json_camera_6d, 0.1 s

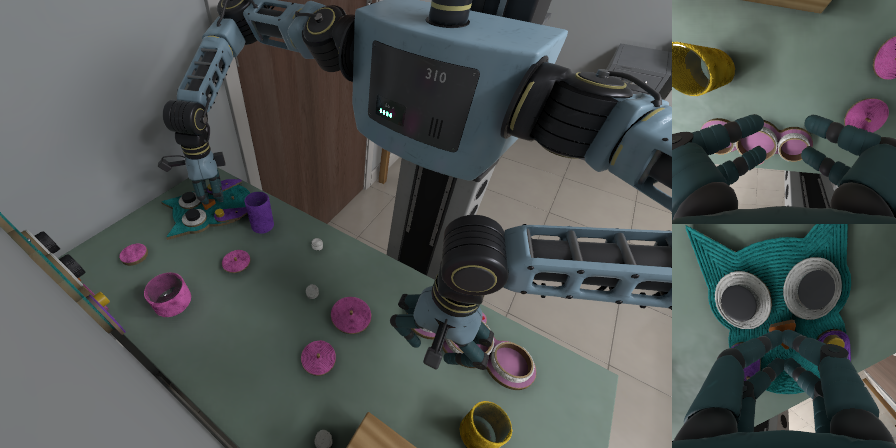R -317 -70 880, -1 70 72, -27 -69 67, 0, tips 18 -7 130, 19 4 131, -19 6 132, -19 -6 132. L 153 188 536, 1 70 72, -88 -34 34, 35, tips 18 26 110, 19 -26 110, -19 -25 110, -19 26 110. Base. Camera 618, -1 -70 -72
{"right": {"position": [-0.317, -0.070, 0.880], "rotation": [-0.964, 0.188, -0.191, -0.268, -0.690, 0.672], "gripper": 0.000, "thumb": [0.018, -0.007, 0.130], "index": [0.019, 0.004, 0.131], "middle": [-0.019, 0.006, 0.132], "ring": [-0.019, -0.006, 0.132]}, "left": {"position": [0.153, 0.188, 0.536], "rotation": [-0.482, 0.629, -0.610, -0.876, -0.341, 0.340], "gripper": 0.035, "thumb": [0.018, 0.026, 0.110], "index": [0.019, -0.026, 0.110], "middle": [-0.019, -0.025, 0.110], "ring": [-0.019, 0.026, 0.110]}, "base": [0.000, 0.000, 0.000]}

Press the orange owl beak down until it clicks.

{"right": {"position": [-0.316, -0.060, 0.890], "rotation": [-0.963, 0.196, -0.185, -0.270, -0.689, 0.673], "gripper": 0.000, "thumb": [0.018, -0.004, 0.129], "index": [0.019, -0.003, 0.128], "middle": [-0.019, -0.003, 0.128], "ring": [-0.019, 0.003, 0.128]}, "left": {"position": [0.152, 0.188, 0.536], "rotation": [-0.482, 0.630, -0.609, -0.876, -0.340, 0.341], "gripper": 0.034, "thumb": [0.018, 0.025, 0.110], "index": [0.019, -0.026, 0.110], "middle": [-0.019, -0.026, 0.110], "ring": [-0.019, 0.025, 0.110]}, "base": [0.000, 0.000, 0.000]}
